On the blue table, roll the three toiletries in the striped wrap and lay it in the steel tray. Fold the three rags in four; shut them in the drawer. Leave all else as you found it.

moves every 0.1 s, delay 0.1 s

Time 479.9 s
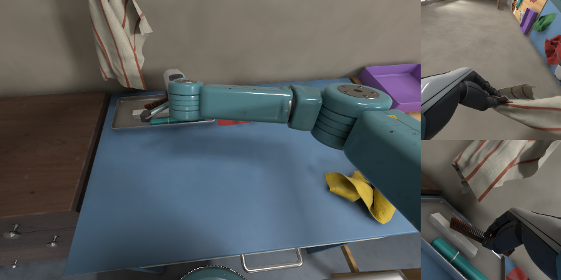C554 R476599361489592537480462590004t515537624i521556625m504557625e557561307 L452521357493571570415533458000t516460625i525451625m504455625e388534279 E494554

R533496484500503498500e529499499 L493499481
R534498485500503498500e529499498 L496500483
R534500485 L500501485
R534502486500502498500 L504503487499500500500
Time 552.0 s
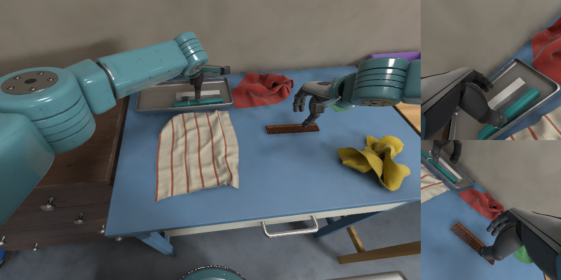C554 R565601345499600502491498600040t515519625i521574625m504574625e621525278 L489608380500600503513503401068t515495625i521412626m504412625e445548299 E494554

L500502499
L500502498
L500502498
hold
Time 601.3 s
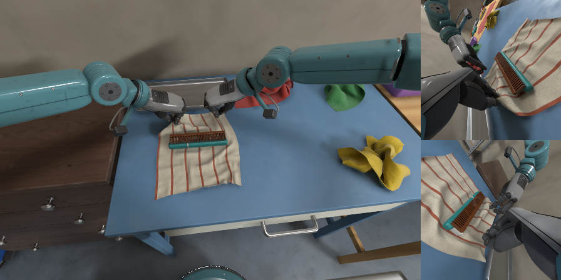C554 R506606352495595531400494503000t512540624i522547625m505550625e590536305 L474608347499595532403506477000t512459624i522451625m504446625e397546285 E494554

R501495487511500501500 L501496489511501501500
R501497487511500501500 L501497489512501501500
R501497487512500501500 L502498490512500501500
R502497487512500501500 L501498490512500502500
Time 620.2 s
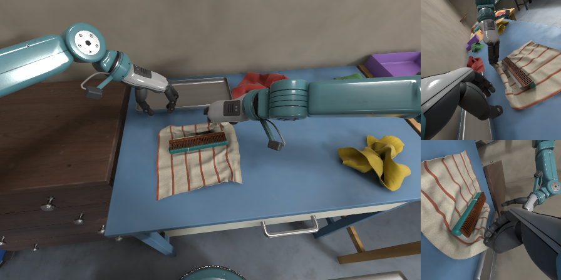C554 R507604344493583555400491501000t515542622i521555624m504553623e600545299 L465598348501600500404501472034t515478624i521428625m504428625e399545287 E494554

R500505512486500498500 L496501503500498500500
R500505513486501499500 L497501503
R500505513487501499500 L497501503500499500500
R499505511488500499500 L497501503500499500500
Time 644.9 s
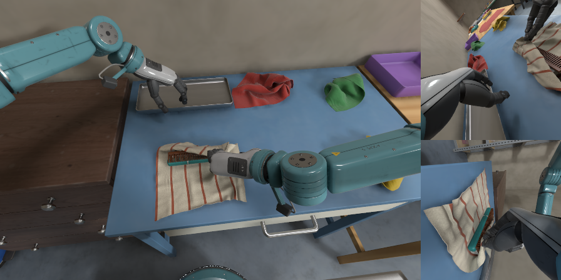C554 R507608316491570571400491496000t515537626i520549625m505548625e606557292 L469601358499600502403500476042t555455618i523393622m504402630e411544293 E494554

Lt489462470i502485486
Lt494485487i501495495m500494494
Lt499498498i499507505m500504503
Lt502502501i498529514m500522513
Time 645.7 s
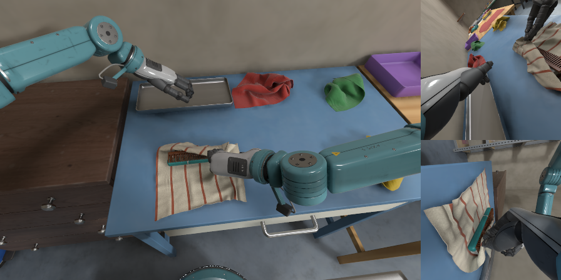C554 R507608316491570571400491496000t515537626i520549625m505548625e606557292 L469601358499600502403500476000t563402578i524407611m504396619e411544293 E494554

Lt500501502m500507496
hold
hold
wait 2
R499498501
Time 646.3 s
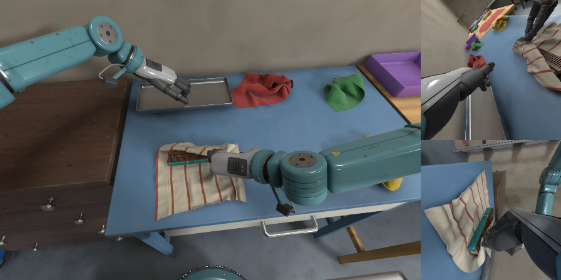C554 R507608316491570571400491496000t515537626i520549625m505548625e606557292 L469601358499600502403500476000t564404580i523419605m505416611e411544293 E494554

R499495502
R498492504
R498490505
R497491507
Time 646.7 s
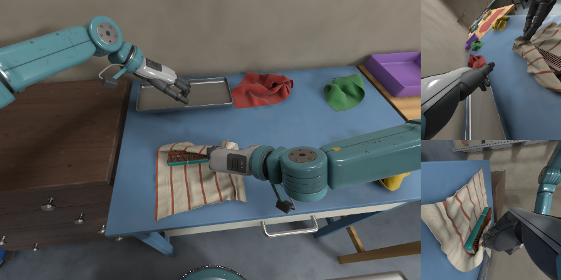C554 R507605317491570571400491496000t515537626i520549625m505548625e605556293 L469601358499600502403500476000t564404580i523419605m505416611e411544293 E494554

R497491508501500501500
R497492509502500501500
R498493510
R498493510501500500500
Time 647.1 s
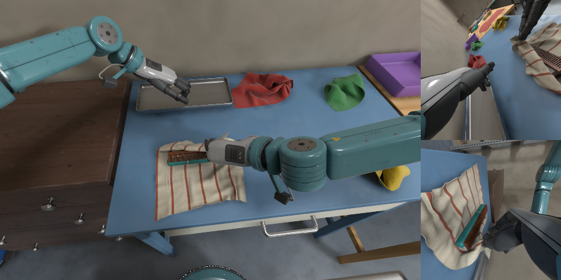C554 R506602321491568572401491496000t515537626i520549625m505548625e605554294 L469601358499600502403500476000t564404580i523419605m505416611e411544293 E494554

R498493509502500500500
R498495508
R498496506
hold
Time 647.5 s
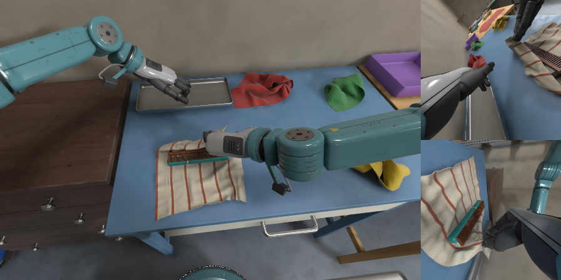C554 R505599325491567574401491496000t515537626i520549625m505548625e604552295 L469601358499600502403500476000t564404580i523419605m505416611e411544293 E494554

hold
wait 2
Lt501505503
Lt501504502
Lt508509504
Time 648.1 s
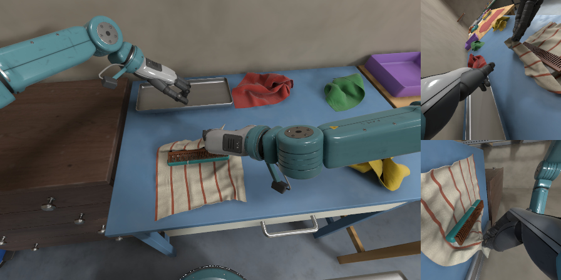C554 R505599325491567574401491496000t515537626i520549625m505548625e604551295 L469601358499600502403500476000t564406582i523419605m505416611e411544293 E494554

Lt520519505
Lt520520504
Lt517522504
Lt513524504
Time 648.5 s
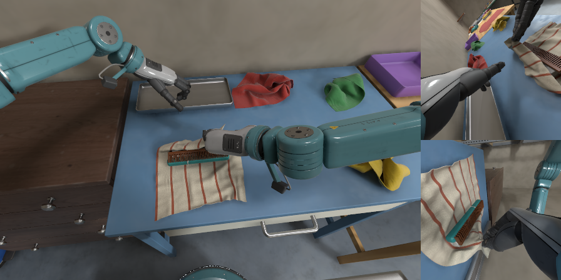C554 R505599325491567574401491496000t515537626i520549625m505548625e604551295 L469601358499600502403500476000t583425587i523419605m505416611e411544293 E494554

Lt512525502
Lt508526503
Lt507526501
Lt507527497
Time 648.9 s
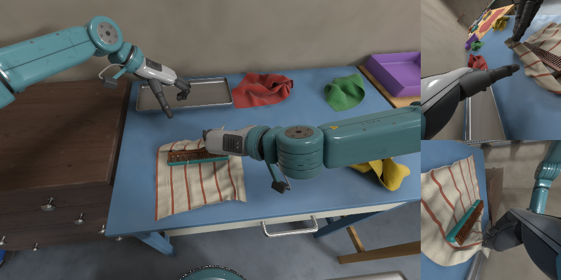C554 R505599325491567574401491496000t515537626i520549625m505548625e604551295 L469601358499600502403500476022t597455591i523419605m505416611e411544293 E494554

Lt506527496
L501500500t504527494
L503501497499497499500t502527493
L506502493498494499500t499527494
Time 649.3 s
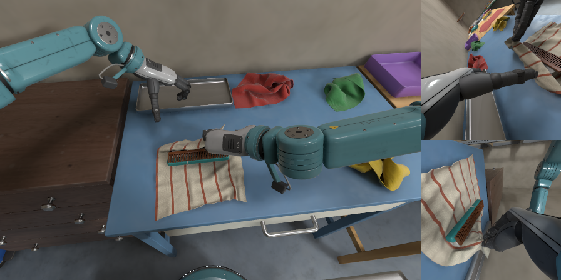C554 R505599325491567574401491496000t515537626i520549625m505548625e604551295 L470601358500600502403500476056t604489587i523419605m504416611e411544293 E494554

L508504489497490500500t497525492
L512504486497487499500t495518497
L513504484496486499500t493513500
L513504483496486498500t494508502
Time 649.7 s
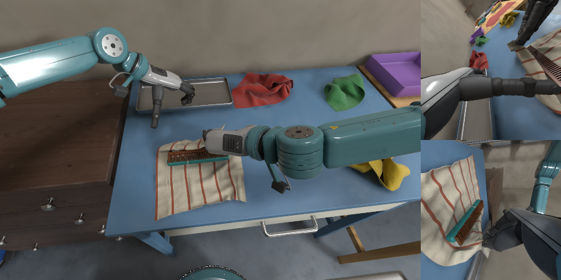C554 R505599325491567574401491496000t515537626i520549625m505548625e604551295 L474602353501600498408500461084t600517580i523419605m504416611e407543292 E494554

L513505484496485498500t490507507e494489498
L513505485495485499500t487506510
L513506488493486499500t487504510
L513507490492487499500t487504509
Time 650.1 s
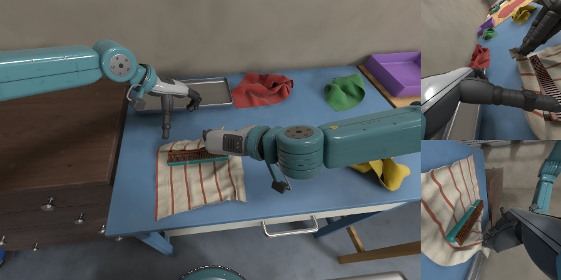C554 R505599325491567574401491496000t515537626i520549625m505548625e604551295 L479604346503600491418498442093t587526589i523419605m504416611e405539291 E494554

L513508492491488499500t484504510
L513507493491489499500t482504510
L511507494493490499500t484503508
L508505496495493500500t485502507
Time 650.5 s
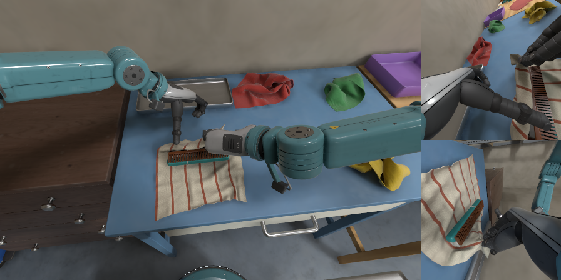C554 R505599325491567574401491496000t515537626i520549625m505548625e604551295 L485607342507598480430491430096t567531602i523419605m504416611e408538293 E494554

L504502498t485501506
L501501500499499500500t485502505
Lt485502503
L500500500t485503502
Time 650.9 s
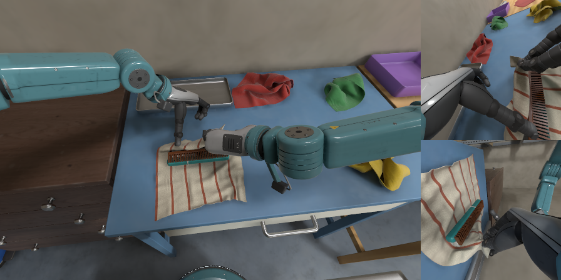C554 R505599325491567574401491496000t515537626i520549625m505548625e604551295 L486608341508597477433488427096t549529612i523419605m504416611e410538294 E494554

Lt484504501
R501500500500498502500 L502501498t483502501
R501500500500497503500 L503502497499500501500t485503499
R502501500500496504500 L504502496498501501500t487504497
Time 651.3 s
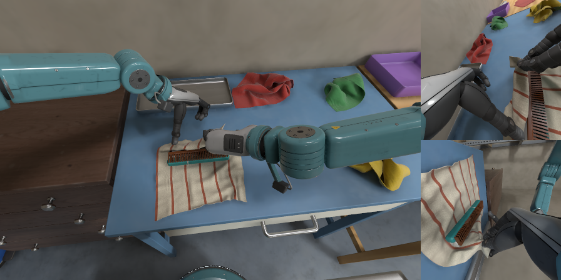C554 R505599325488567573401489494000t515537626i520549625m505548625e605551295 L487609341508597476433488427095t528528616i523419605m504416611e410538294 E494554

R501501499500496504500 L504502497498501501500t491502498
R501501499500496504500 L504502496498501501500
R502501499499496504500 L504502496498500501500t499500500
R502501500499496504500 L504502496498500501500
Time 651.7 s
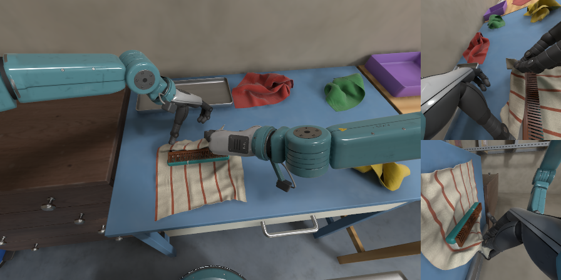C554 R505599324480566572402483489000t515537626i520549625m505548625e608552292 L488609339506596474432485428096t517531614i523419605m504416611e412539294 E494554

R501500499500495504500 L504502497498501501500
R501501499500495503500 L504502497498501501500
R502501499500496503500 L504502497498500501500t499500500
R502501500500496504500 L504502496498500501500e505497502
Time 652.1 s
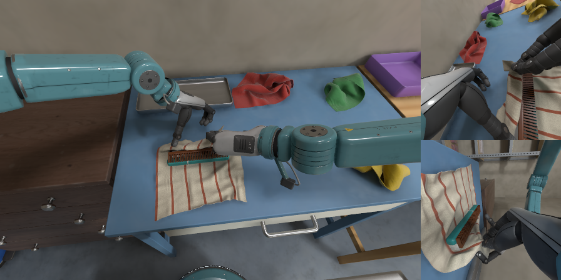C554 R505599324472565571404478482000t515537626i520549625m505548625e611553289 L490610338505596471432482429096t518531614i523419605m504416611e414539295 E494554

R502500499499496504500 L504503496498501502500
R501500499499496504500 L504502496498501502500
R501501500500496504500 L504502497498501501500
R501501500500496504500 L504502497498501501500
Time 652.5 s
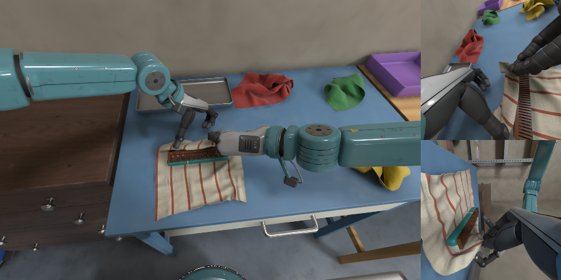C554 R506599324464564568407472477000t515537626i520549625m505548625e613554286 L491611336502595468432478430096t517531614i523419605m504416611e416538296 E494554

R501501499500496503500 L504502496
R501501499500497502500 L502502495499500501500
R501500500500498502500 L501501495
R501500500500499502500 L501501495499500500500
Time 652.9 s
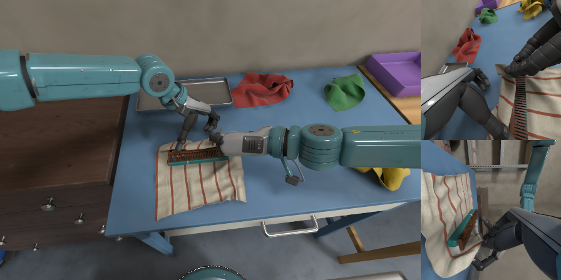C554 R506600323458562566409469472000t515537626i520549625m505548625e615555284 L493612334501594466432475431096t517531614i523419605m504416611e418539296 E494554

R501500500500499502500 L502501494499500500500
L501502494
R500500500 L500501495
L499501494
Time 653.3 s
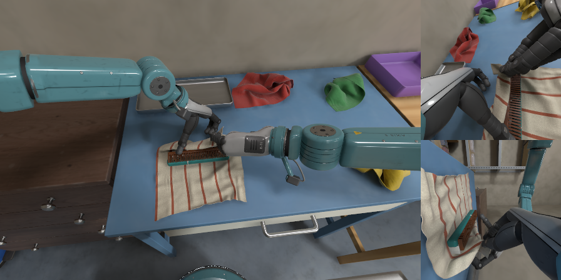C554 R506600323456561566410467471000t515537626i520549625m505548625e615557282 L493613332500594465432475431096t517531614i523419605m504416611e418539296 E494554

L499501494
L499501494
L499500494
L499500494
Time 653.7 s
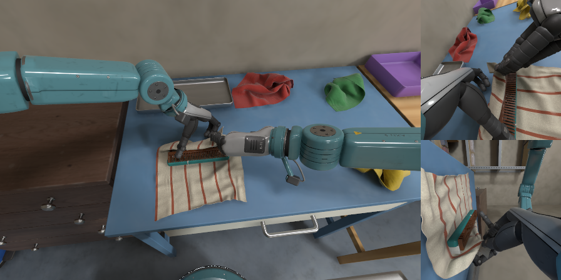C554 R506600323456561566410467471000t515537626i520549625m505548625e616557282 L493613329501594465432475431096t517531614i523419605m504416611e416538296 E494554

L500501494
L500501495
L499501495
L498501494
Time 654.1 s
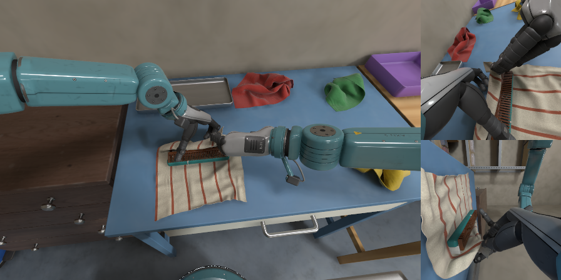C554 R506600323456561566410467471000t515537626i520549625m505548625e616557282 L493613327501594465432475431096t517531614i523419605m504416611e415538295 E494554

L498500494e498496499
L498500495e499495500
L498500495
L497500495
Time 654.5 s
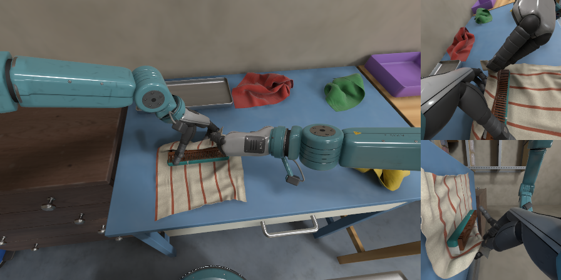C554 R506600323456561566410467471000t515537626i520549625m505548625e615557282 L492613324501594465432475431096t517531614i523419605m504416611e414536295 E494554

L497499495
L496500495
L496499496
L496499497
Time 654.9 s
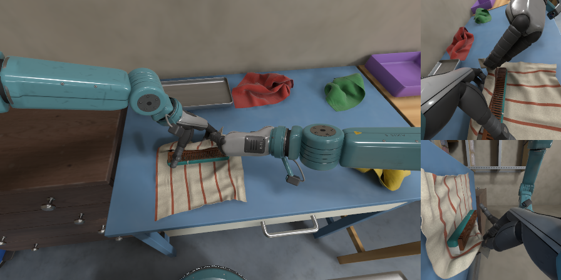C554 R506599323456561566410467471000t515537626i520549625m505548625e616557282 L490613322501594465432475431096t517531614i523419605m504416611e412535294 E494554

L496498497
L496497497
L496496498
L496496499
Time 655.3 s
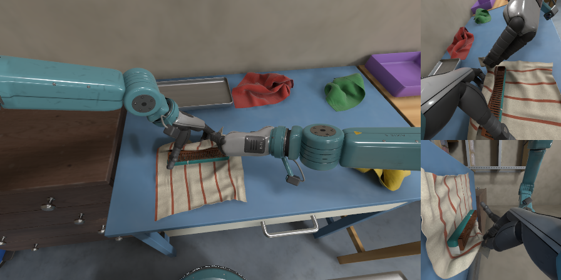C554 R506599323456561566410467471000t515537626i520549625m505548625e616557282 L489612321501594465432475431096t517531614i523419605m504416611e410535293 E494554

L496496499
L496496499
L496496499
L496496499
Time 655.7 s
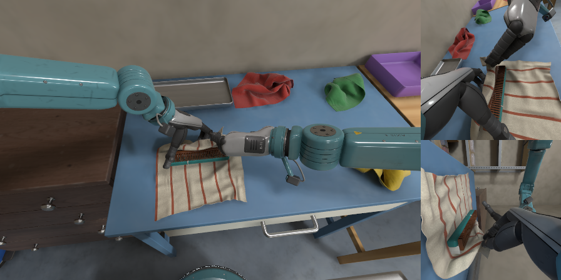C554 R506599323456561566410467471000t515537626i520549625m505548625e616557282 L487610321501594465432475431096t517531614i523419605m504416611e408534293 E494554

L497497499
hold
hold
hold
R500501499 L500499498
